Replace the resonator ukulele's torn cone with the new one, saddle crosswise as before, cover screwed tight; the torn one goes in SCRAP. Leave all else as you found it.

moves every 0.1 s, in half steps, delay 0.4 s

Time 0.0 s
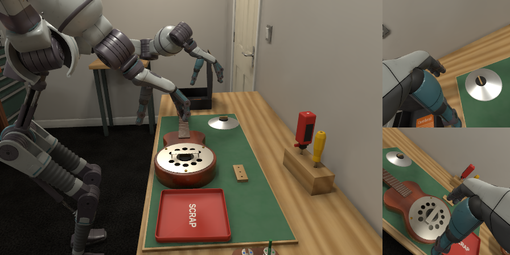C526 R474590452500600500597500525119t521486652i530630654m506630655e374452435 L515597584500600500403500475119t522514652i530370654m506370654e433575673

hold
B500499500
B500496498
B500492496
B500488495
B500485493
B500481491
B500478490
B500475489
B499472487
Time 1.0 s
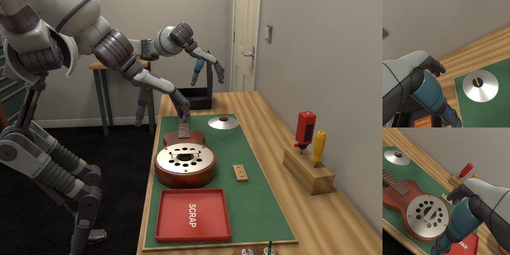C526 R474590447500600500597500524119t521486652i530630654m506630655e374452429 L517597578500600500403500476119t522514652i530370654m506370654e436575667

B499469486
B500467485
B500465484
B499464484
B499463484
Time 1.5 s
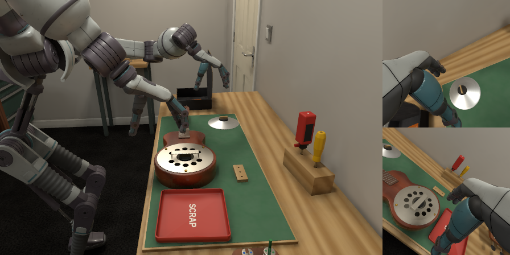C526 R472590428500600500598500519119t521486652i530630654m506630655e371452414 L521597557500600500402500480119t522514652i530370654m506370654e444575648

B499463483
B499462482
B500462482
B500462483
B499463484
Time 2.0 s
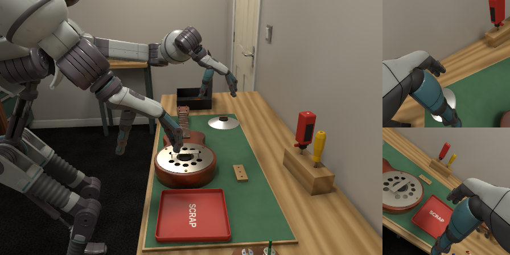C526 R469590400500600500599500513119t521486652i530630654m506630655e367452392 L525597526500600500401500486119t522514652i530370654m506370654e455575621

B499465484
B500467485
B500468485
B500470487
B499473488
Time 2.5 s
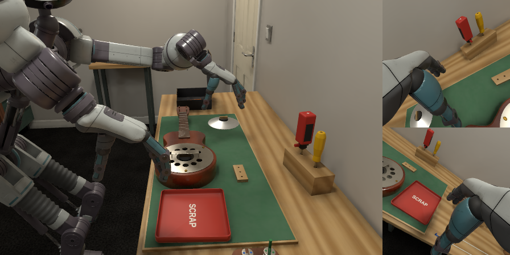C526 R463590371500600500600500507119t521486652i530630654m506630655e361452370 L528597493500600501400500493119t522514652i530370654m506370654e463575593

B499476489
B500480490
B500483492
B500486494
B500490496
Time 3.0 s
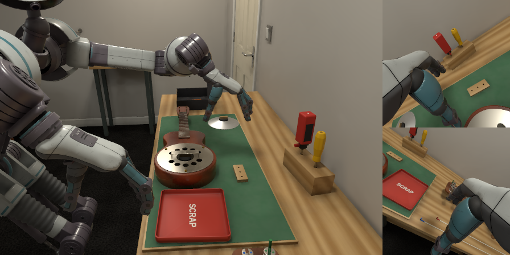C526 R457590348500600500600500502119t521486652i530630654m506630655e355452353 L528597467500600501400500498119t522514652i530370654m506370654e469575571

B500494497
hold
hold
hold
hold
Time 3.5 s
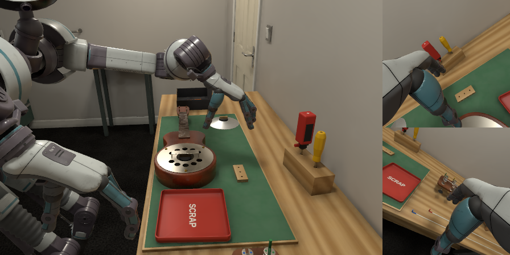C526 R454590338500600500600500499119t521486652i530630654m506630655e353452346 L528597455500600501400500500119t522514652i530370654m506370654e471575562

hold
hold
L527484503t500497501i500503501m500504500
L555468508500498500500t500494501i500507501m500507500
L577456510500496500500t500490501i500510501m500510500
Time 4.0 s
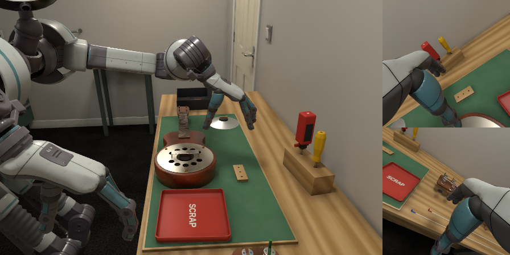C526 R454590338500600500600500499119t521486652i530630654m506630655e353452346 L528597455500600500400500501119t522514652i530370654m506370654e471575562

L586454509t500494500i500510500m500510500e515462478
L591456511499496498500t500495500i500503500m500505500e514460476
L594460511499496498500t500499500i500499500m500501500e514464472
L596468512499496498500t500493501i500502500m500501500e514468467
L599478513t499498500i500501500e513472463
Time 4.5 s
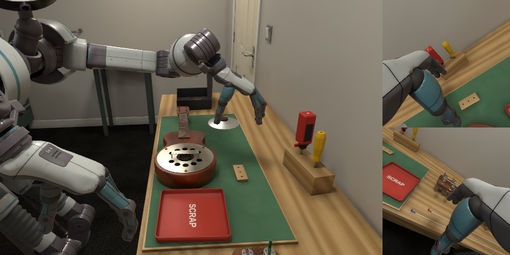C526 R454590338500600500600500499119t521486652i530630654m506630655e353452346 L540590456500600501400500499106t522505653i530380655m506378654e474568557

L602486514501498497500i500499500m500501500e513474458
L599492513501496497500t500495500i500502500m500503500e511478455
L586498509t500500499i500501500m500501500e509482456
L567500508t500498500i500501500m500501500
L537502504t500503500i500500499
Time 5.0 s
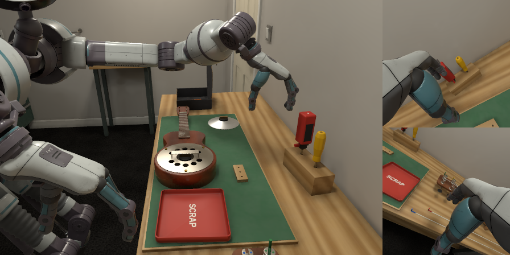C526 R454590338500600500600500499119t521486652i530630654m506630655e353452346 L566581459499600500400499496097t521500654i530383655m506383654e477559547

hold
L501500502
L499502503499498498500
L500502500i500500501
hold
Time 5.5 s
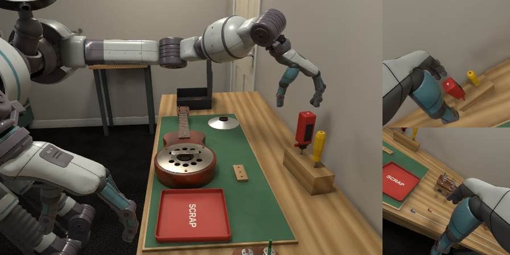C526 R454590337500600500600500499119t521486652i530630654m506630655e353452346 L584581461499600500400499495095t521499653i530384654m506384654e479556539

L504502500t500498500i500504500m500502500
L526506501500490500500t500495500i500508500m500505500
L548516503500482500500t500492500i500510500m500509500
L547540501502484499500t500490500i500511500m500510500
L535564501502490499500t500489500i500511500m500511500
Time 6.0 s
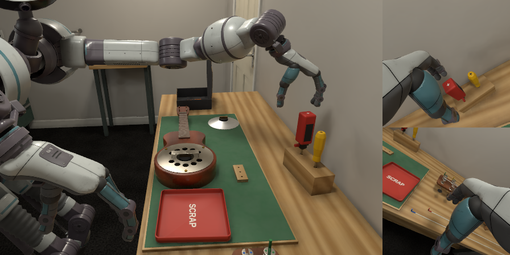C526 R454590337500600500600500499119t521486652i530630654m506630655e353452346 L584581461500600500400500494096t521501653i530384655m506384654e479557539

L519580501t500489500i500511500m500511500e499532489
L505584502t500490500i500511500m500511500e496538505
L499576503t500490500i500511500m500511500e495538507
L497558499t500491500i500511500m500511500
L499534498t500491500i500511500m500511500
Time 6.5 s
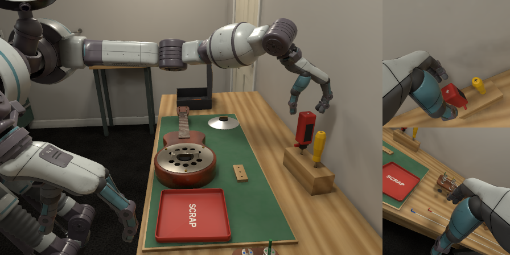C526 R454590337500600500600500499119t521486652i530630654m506630655e353452346 L594591462499600500402499483069t521488653i530400655m506397654e480559529

Lt500490500i500511500m500511500
Lt500494500i500499500m500511500
Lt501492498i500506498m500501499
Lt502482496i500512496m500503497
Lt502475493i500518495m500506496
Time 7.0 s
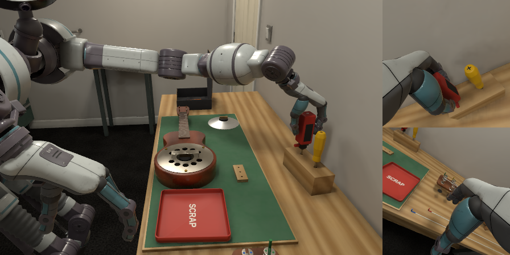C526 R454590337500600500600500499119t521486652i530630654m506630655e353452346 L594607462500600500402500483039t521475654i530415655m506414655e479566530

hold
Ri499500500m500492500 Lt502474494i499520495m500510497
Ri496500500m500468494
Ri493500499m501438471
Ri493500499m502436445
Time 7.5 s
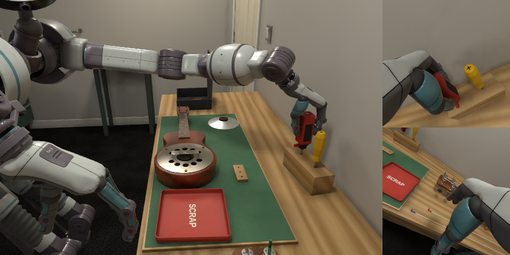C526 R454590337500600500600500499119t521486652i530630654m506630655e353452346 L594607462500600500402500483036t522472653i530416655m506415654e479566530

hold
hold
Rm501497491
Rm501499493
hold
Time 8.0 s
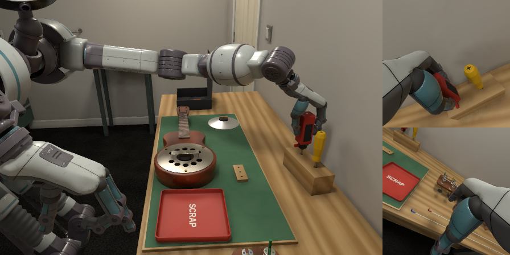C526 R454590337500600500600500499087t521486652i522629653m508557606e353452346 L594606462500600500401500483036t522473653i529417655m505416654e479566530

hold
hold
hold
R509500525509498495500t500504501i500497501 L500466500
R522500552518494487500 L500432500
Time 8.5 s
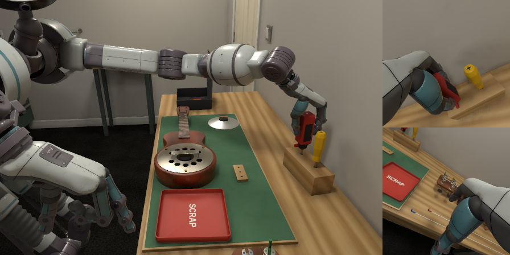C526 R454590337500600500600500499085t521486652i522629653m509554593e353452346 L594606462500600500401500483036t522473653i529417655m505416654e479566531

R527498568525492484500i500497501 L496400498
R530500573529490482500 L489392497t501474493e506442499
R533500578530490481500 L469400497
R535502582532490480500 L442422498
R537502582532492480500 L417450499
R537502582530492481500 L401468499e493504561
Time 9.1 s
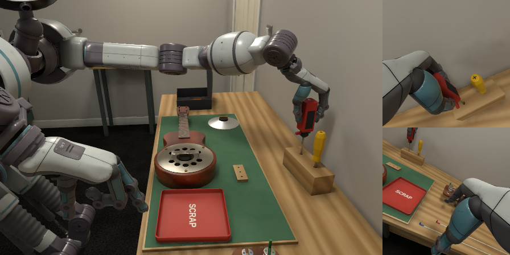C526 R460590352511598517599489504080t522490653i522626654m509554593e345464333 L593589462500600500401500483036t522473653i529417655m505416655e480557530

R535502579530490481500 L393482498e491510560
R534502577530490481500 L395486497e491510549
R527502560523494484500 L416492497e492510534
R521502546516496488500 L439496498e494508522
R517504539516496491500 L450502501e495508516
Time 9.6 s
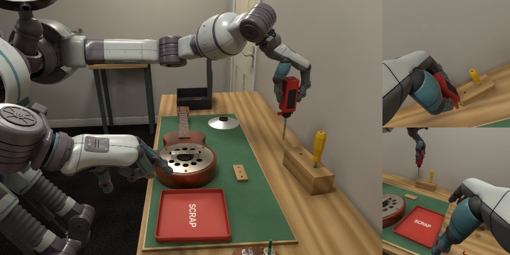C526 R471590375525586545595469506080t521490653i522626654m509554593e341499310 L570575461501600500402501483036t521473653i529417655m505416655e478556545

R517502539514496492500 L450500501500502504500e495506516
R514500529509496492500 L458498499e496504514
R508500518508498493500 L472498500
R507502512507498496500 L481498499
R506500510505498497500 L483498498
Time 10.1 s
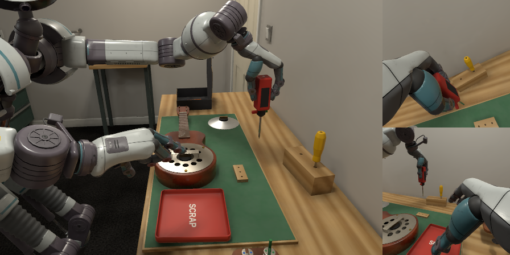C526 R477590390530573561591458505080t521490653i522626654m509554593e344527300 L552574461501600500401501483036t521473653i529417655m505416655e476559553

R506502510505500497500 L482500501
R505500513505500497500 L482500501
R505500513505498497500 L481498499
R506502510505498497500 L481498499
R506502510505498497500 L481500499
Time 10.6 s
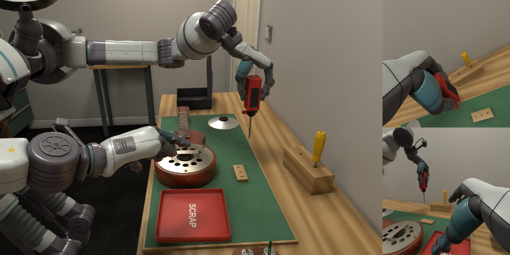C526 R480590394532568566589454504080t521490653i522626654m509554593e346538299 L546574461500600500401500484036t521473653i529417655m505416655e476560555

R507500512505498497500 L481498499
R507500512505500497500 L481498499500502500500
R505500513504500495500 L482498501
R505500513503498498500 L479500500
R505500513504496500500 L476498498e498496508
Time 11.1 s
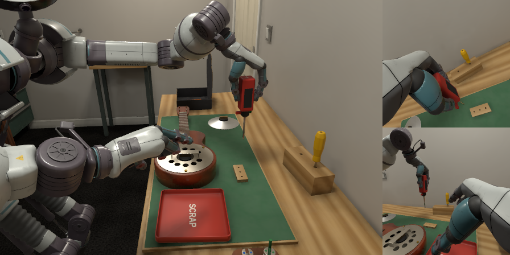C526 R482590398533564570588452503080t521490653i522626654m509554593e348546298 L541575461500600500401500484036t521473653i529417655m505416655e475561556

R508502514505496502500 L474498499e497492511
R509500511507498501500 L472498500e498484513
R507500512507498501500 L472500500e498482513
R507500512506498499500 L471500498501502502500e498482513
R507502512506498499500 L473496497e498478513
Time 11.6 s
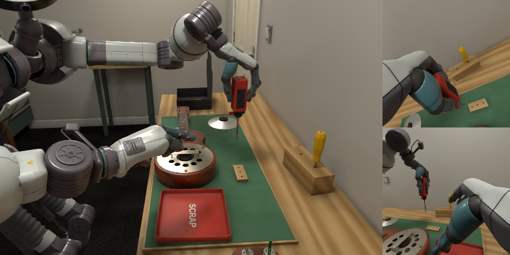C526 R483590401532560573587450503080t521490653i522626654m509554593e351552298 L535575460500600500401500485036t521473653i529417655m505416655e474561559

R509502511507498501500 L474498499e497478511
R510500513507496508500 L462500494e496472514
R511500515508494514500 L449502487e498460513
R511504515509494516500 L441504485500502500500e498452513
R513502515510494517500 L439504482e499446510
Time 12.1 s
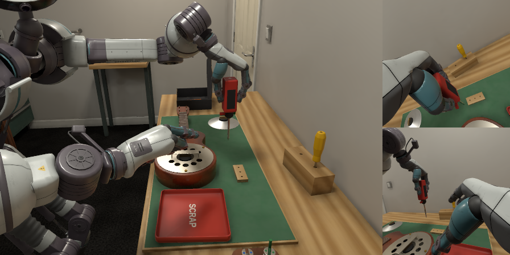C526 R486590405530555578587451501080t521490653i522626654m509554593e355559298 L527575460500600501401500485036t521473653i529417655m505416655e474556562

R514500517511492519500 L436502472e502438495
R515502519513492523500 L433506462e504430482
R518502520514490524500 L430512450e506430467
R521504520514490529500 L429514435e513446442
R521506520515490531500 L436514431e513452438
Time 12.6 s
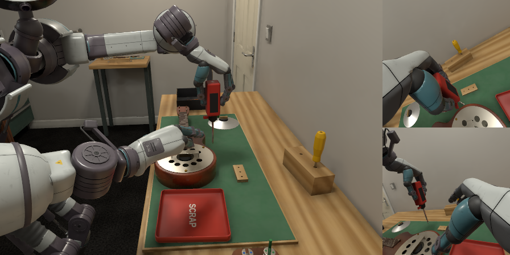C526 R489591410515551584594466504080t521490653i522626654m509554593e365551298 L510577454500600500401501486036t521473653i529417655m505416655e473543564

R522504519517490530500 L450512436e511462434
R520504519516490528500 L469506458e508482457
R517504518513492523500 L487502485e504500482
R510502513508494514500
R504502507 Lt503473493
